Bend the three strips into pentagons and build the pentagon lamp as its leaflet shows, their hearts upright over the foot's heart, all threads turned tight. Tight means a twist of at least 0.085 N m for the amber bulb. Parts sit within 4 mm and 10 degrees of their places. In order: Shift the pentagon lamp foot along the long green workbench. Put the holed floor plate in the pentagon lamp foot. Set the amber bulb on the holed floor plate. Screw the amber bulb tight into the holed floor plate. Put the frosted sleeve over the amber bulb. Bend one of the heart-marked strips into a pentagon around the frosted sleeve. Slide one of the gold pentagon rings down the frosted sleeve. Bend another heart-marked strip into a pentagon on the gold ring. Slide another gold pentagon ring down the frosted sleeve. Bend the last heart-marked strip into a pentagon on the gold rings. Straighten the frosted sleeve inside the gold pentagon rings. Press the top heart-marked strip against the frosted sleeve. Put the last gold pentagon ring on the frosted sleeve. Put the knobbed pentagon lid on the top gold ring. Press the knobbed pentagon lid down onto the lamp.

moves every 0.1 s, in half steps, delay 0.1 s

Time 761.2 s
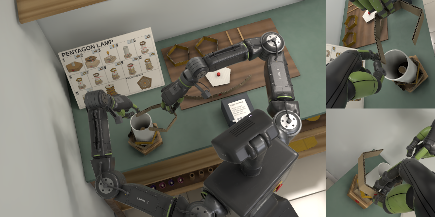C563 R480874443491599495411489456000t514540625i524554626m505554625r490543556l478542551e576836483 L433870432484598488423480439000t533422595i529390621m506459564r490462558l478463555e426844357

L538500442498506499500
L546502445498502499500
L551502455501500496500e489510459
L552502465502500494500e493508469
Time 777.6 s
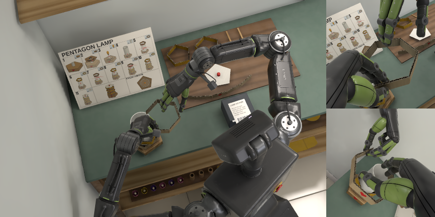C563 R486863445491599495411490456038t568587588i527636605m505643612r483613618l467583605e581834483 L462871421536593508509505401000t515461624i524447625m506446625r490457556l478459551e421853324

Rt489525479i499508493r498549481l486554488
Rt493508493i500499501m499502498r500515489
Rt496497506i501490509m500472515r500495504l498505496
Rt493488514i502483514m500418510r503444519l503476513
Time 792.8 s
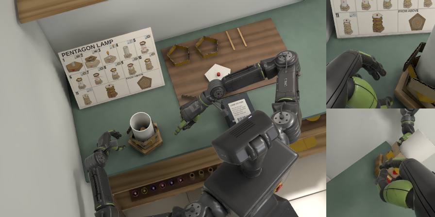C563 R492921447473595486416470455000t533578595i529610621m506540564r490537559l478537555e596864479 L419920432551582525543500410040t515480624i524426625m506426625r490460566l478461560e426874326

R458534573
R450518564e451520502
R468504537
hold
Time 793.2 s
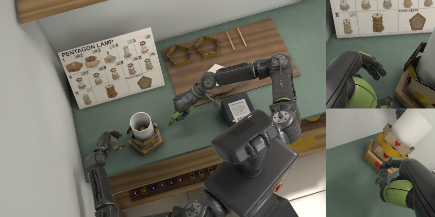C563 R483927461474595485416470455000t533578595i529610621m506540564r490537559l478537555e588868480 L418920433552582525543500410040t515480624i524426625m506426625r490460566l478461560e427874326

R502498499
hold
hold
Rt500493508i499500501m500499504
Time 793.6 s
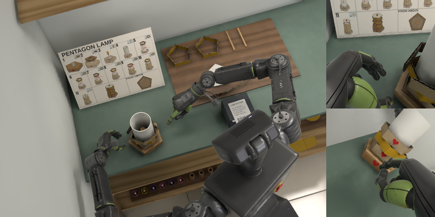C563 R484927461474595486416470455000t533578595i529610621m506540564r490537559l478537555e588869480 L419920433551582525543500410040t515480624i524426625m506426625r490460566l478461560e427874326

Rt497473523i497499502m500499522r500501501
Rt490439532i496496503m500526553l501500501
Rt486428522i496496502m500559555r500502505l501501503
Rt486440508m501559537r500501504
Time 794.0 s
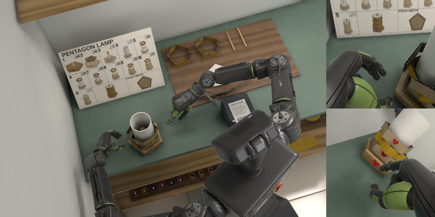C563 R484927461474595486416470455042t525527627i525607624m505560615r490538561l479537556e588869480 L419920433551582525543500410040t515480624i524426625m506426625r490460566l478461560e427874326

Rt490462496m501540510
Rt495481496m501520500r500500502l500500501
Rl500500501
Rr500501501
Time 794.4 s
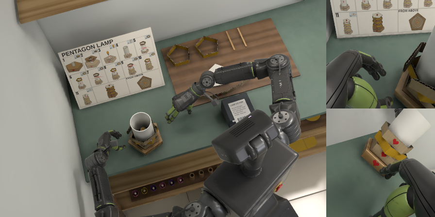C563 R484927461474595486416470455096t515489623i524603625m506605625r490539565l478538558e588869480 L419920433551582525543500410040t515480624i524426625m506426625r490460566l478461560e427874326

Rr500501501l501501501
R505488506502506499500t500513501i500492500m500490500r500501501l500501501 L503482497499506504500
R514462523503524497500t500516501i500489500m500488500l500501501 L506440493497522512500
R523442542501540496500t500514501i500489500m500488500 L512406489494534519500e481448513
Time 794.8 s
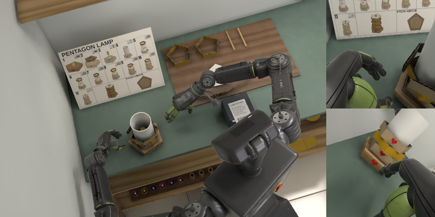C563 R485923463474596489412472462083t515499625i524596626m506598625r490540565l479539559e591865480 L419915432550584520537500407040t515480624i524426625m506426625r490460566l478461560e426872326

R534448560501548496500t500511500i500490500m500488500 L519394478493540523500
R539462572502550494500t500513500i500488500m500488500 L524398468495542524500
R542472577500552494500t500513500i500489500m500488500 L528400460498542522500
R541480579500552494500t500511500i500489500m500488500 L533406451498542522500
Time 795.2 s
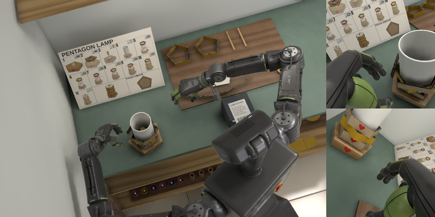C563 R493915479476597499403476496054t515513625i524582626m506584625r490540566l478539559e601855480 L423893425538593503507501400040t515480624i524426625m506426625r490460566l478461560e422861326

R543486581499550496500t500509500i500488500m500488500 L538412442500542523500
R542490583499550496500t500509500i500488500m500488500 L540418435501542523500
R542492583500552494500t500508500i500494500m500493500e516494494 L544424430504542522500
R542494583498552493500t500503500i500495500m500495500 L548434422506542521500
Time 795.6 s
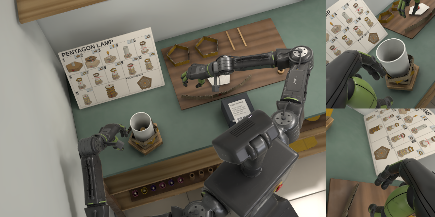C563 R502913497481598507408480533030t515524625i524569626m506570625r490540566l478539559e608854478 L431876411520598496476500403040t515480624i524426625m506426625r490460566l478461560e422853319

R542496583497550495500i500499500m500499500 L550448417506542521500e506474443
R542500583497550495500t500503499i500496499m500497499 L550472417508540521500
R541500581497550495500t500502500i500499500m500498500 L541514433509538517500
R541502581497550495500t500504499i500497499m500498499 L528536454507530512500
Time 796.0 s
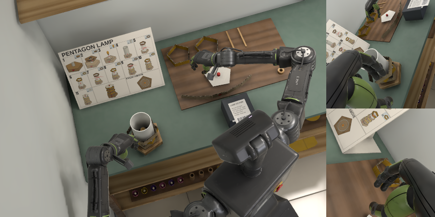C563 R511913516488599510426485566024t515527624i524566625m506567625r490540566l478539559e608854477 L440871395502600499449500414040t515480624i524426625m506426625r490460566l478461560e424850306

R540506583497550495500t501509498i499495499m500496499r500501498l501500498 L514524479503516505500
R540510583495550496500t499500500i500501500m500500501r500500501l501500500
R539514580495550496500t500498501i500502501m500501501e470502510 L501500498
R537518571497546497500t499495501l500500501
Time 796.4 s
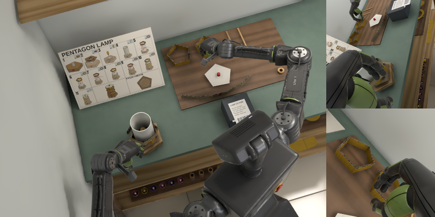C563 R520916535495600509456490589021t515530624i523565625m506566625r491540566l479539559e604855479 L442874392500600500443500418040t515480624i524426625m506426625r490460566l478461560e425851303

R530522555499538498500
R519522533499526498500
R508512515500514500500
hold
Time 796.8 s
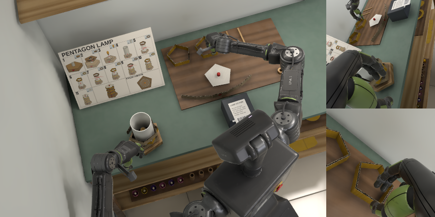C563 R525920543498600508475492597024t515527624i524566626m506567625r490540566l479539559e599857480 L442874392500600500443500418040t515480624i524426625m506426625r490460566l478461560e425851303

hold
hold
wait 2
R500496500
L501500498
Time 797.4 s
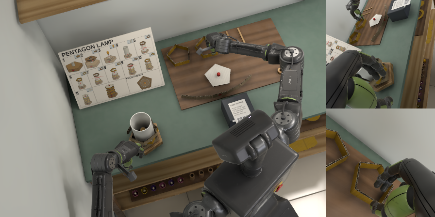C563 R524920543498600508475492596024t515527624i524566626m506567625r490540566l479539559e599857480 L442874392500600500443500418040t515480624i524426625m506426625r490460566l478461560e425851303

hold
hold
hold
R496500499
R492506500500502500500
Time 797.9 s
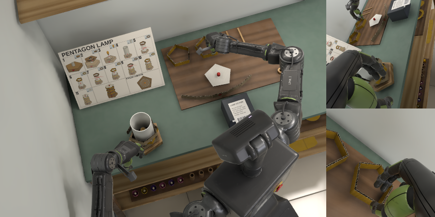C563 R524920544498600508475492596024t515527624i524566626m506567625r490540566l479539559e598857480 L442875392500600500443500418040t515480624i524426625m506426625r490460566l478461560e425851303

R494524500
R498538499t500505500i500494500m500495500
R501538498 L501498498
R501530498i500494500m500495500
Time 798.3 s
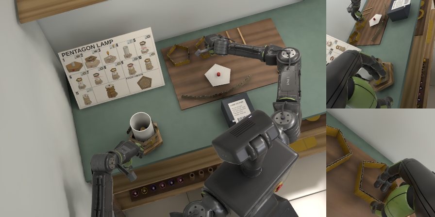C563 R523927544498600508476492597020t515529624i524564626m506564625r490540566l479539559e596860480 L441875392500600500443500418040t515480624i524426625m506426625r490460566l478461560e425851303

R502514499t500504500i500494500m500495500
R502502499t500504500i500494500m500495500
Ri500493499m500495500
R501498498t500504500i500493499m500494500
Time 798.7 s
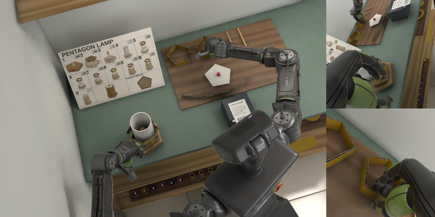C563 R523930544498600508476492597008t515534624i524556626m506558626r490540566l479539559e595861480 L441875392500600500443500418040t515480624i524426625m506426625r490460566l478461560e425851303

Rt500504500m500495500
Rt500502500i500499500m500495500
Rt500503499i499499499m500499499r500500499
Rt501508497i499497498m500498497r500500497l500500498
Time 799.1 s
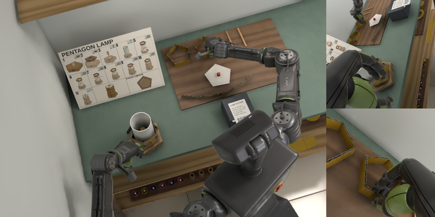C563 R523930544498600508476492597002t515536625i524553626m507553626r490540566l479539559e595861480 L441875392500600500443500418040t515480624i524426625m506426625r490460566l478461560e425851303

Ri499496498
Rt501508497i499495498m499496498r500500497l501500497
R501492498t501507498i499495499r500500497 L499498502501498498500t500506500i500494500m500494500
R499466496500496500500l501501498 L495498517496490493500t500518500i500482500m500482500
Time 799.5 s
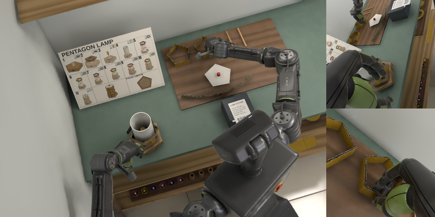C563 R523930544498600508476492597000t515538624i524552625m506554625r491540563l479539557e595861480 L441875392500600500443500418040t515480624i524426625m506426625r490460566l478461560e425851303

R498436493500492500500r500500497l500500498 L490500535491480489500t500525500i500472500m500471500
R492412485500488500500e520460502 L486502546488474484500t500523499m500474500
R485398473500482500500t501508498m500497499r499500497l500500498 L485504550487472481500t500517499
R475400457500480500500 L484504547489472482500i500495499
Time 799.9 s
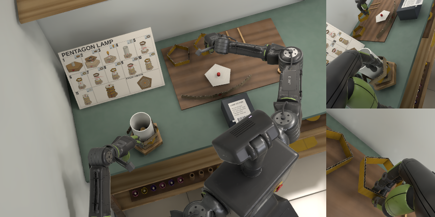C563 R522915542497600508469491595000t515537624i524552625m506553625r491540560l479539555e600854480 L439875400511599493456499410094t515506624i524397625m506396626r490460566l478461560e423853313

R468406445500480500500r500501497l500501498 L484504547491470483500
R463418435500480500500 L484504545491470481500
R457424427500480500500 L484504547494472479500
R452434421498480499500r499501499l500501499 L484506547494472479500
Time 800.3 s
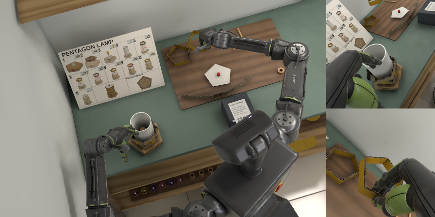C563 R515896529496600508455491589000t515537624i524552625m506553625r491541557l479540552e601849480 L436876411528596490476496403096t515512623i524396625m506394625r490460566l478461560e422854322

R450440416498480499500 L483510545494472479500e499500531
R448448414500480500500 L483510545496470480500
R447452411500478500500r500502499l500501499 L484508545498470479500
R448460409498478499500e462482508 L485512544500472479500e503510518
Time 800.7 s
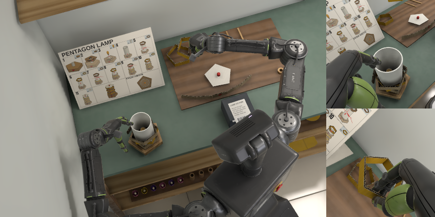C563 R503884511495600508442491581000t515537624i524552625m506553625r490541557l478541552e596846482 L433878422545589493497494400096t515512623i524396625m506394625r490460566l478461560e422855329

R446460407500480500500e456480508 L485514544500472479500e504518522
R444466406500480500500e448484507 L486516540500472479500e504522520
R444474406498480499500e442488506 L487522536502472480500e504524514
R444474408500480500500e438486505 L490522526503476482500e503518505
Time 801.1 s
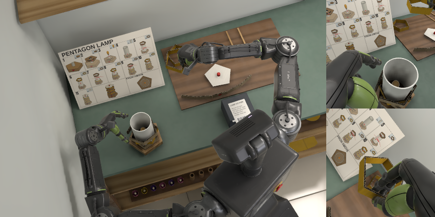C563 R491877491494600507430491571000t515537624i524552625m506553625r490543556l478542551e586842483 L430881432559580504517493402096t515512623i524396625m506394625r490460566l478461560e422859333

R443478402500480500500e435486502 L495524517502480486500
R445482404499480502500 L498512508502488492500
R445486404499480502500
R445490404498480499500
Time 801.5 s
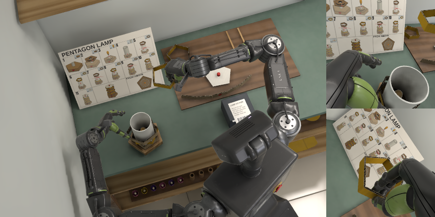C563 R479873471493600506420491559000t515537624i524552625m506553625r490543556l478542551e571840483 L429886436565575513528492404096t515512623i524396625m506394625r490460566l478461560e423862333

R445496404498480499500
R445502404500480500500e422494483
R445508404499480502500e419494476
R448516409499480502500
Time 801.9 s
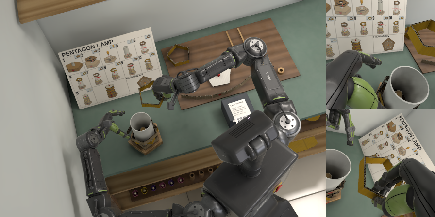C563 R467873450493600504412492547000t515537624i524552625m506553625r490543556l478542551e553838479 L429885436565575513528492404096t515512623i524396625m506394625r490460566l478461560e423860333

R453528417500482500500
R468534440500484500500
R480538463499488502500t501508497i498495498m500497499
R494524486499494502500
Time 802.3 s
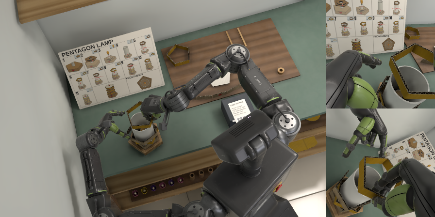C563 R457880434493600503406492534000t515537624i524552625m506553625r490543556l478542551e542842475 L429886435565575513528492404096t515512623i524396625m506394625r490460566l478461560e423861333

hold
hold
hold
R502498499
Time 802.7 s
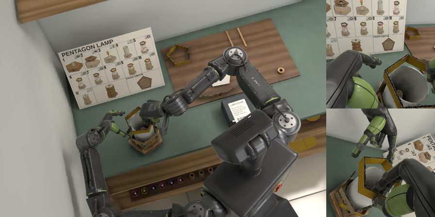C563 R456882433492600503406492533000t515537624i523552625m506553626r490543556l478542551e542843474 L429886436565575513528492404096t515512623i524396625m506394625r490460566l478461560e423861333

hold
hold
R504498501 L504498501
hold
R504498501
L504496499
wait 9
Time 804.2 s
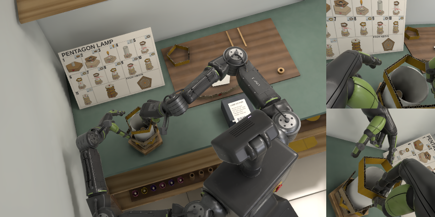C563 R457882433492600503406492533000t515537624i523552625m506553626r490543556l478542551e542843475 L429885436565575513528492404096t515512623i524396625m506394625r490460566l478461560e423861333

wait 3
R504500501501504502500 L510500503t500497501i500501500m500503500
R504502501500510506500 L517502505
R504504501500512508500 L520504504
R503504503500510506500 L520504504
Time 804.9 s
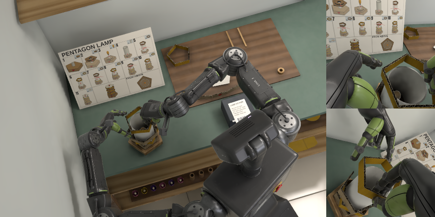C563 R457882434489599504409488539000t515537624i523552625m506553626r490543556l478542551e542844475 L432886436565575513528492404096t515510624i523401626m506396625r490460566l478461560e423861333

R501506502498506499500 L520504504
R500508500496502493500 L520502504
R500508500497500491500 L519502506
R499506502497500489500 L519504506
